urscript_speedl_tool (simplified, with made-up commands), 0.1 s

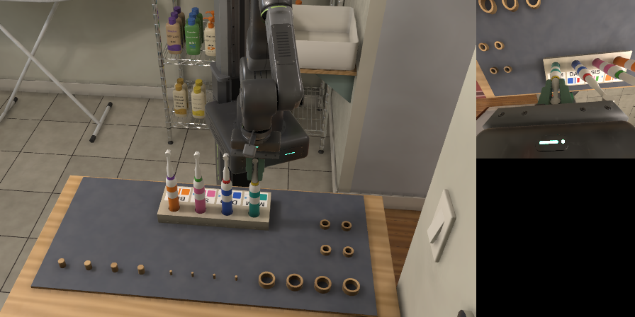R 37 850 925, 0 100 0, -99 0 10, 14. Base. Camera 1026, 0 65 76, 100 0 0

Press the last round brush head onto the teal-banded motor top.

speedl(in_tool([-0.001, 0.000, 0.018, 0.00, 0.00, 0.00]), a=5)
rq_move(255)
set_base([0.000, 0.000, 0.00])
